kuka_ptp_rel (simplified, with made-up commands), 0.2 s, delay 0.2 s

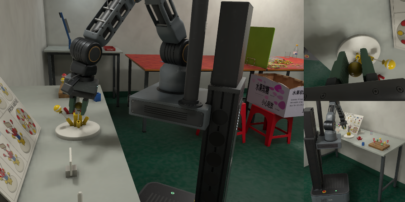R joints -71 31 108 -14 37 144, 236 427 117, 17 5 -98, 88 45 17, 25. Torso joints 515. Base. Camera -281 1031 394, 38 -88 -30, -91 -41 5

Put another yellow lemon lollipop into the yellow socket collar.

PTP_REL {A1 0.20, A2 0.72, A3 -0.37, A4 -0.19, A5 0.22, A6 0.16}
GRIP(23.0)
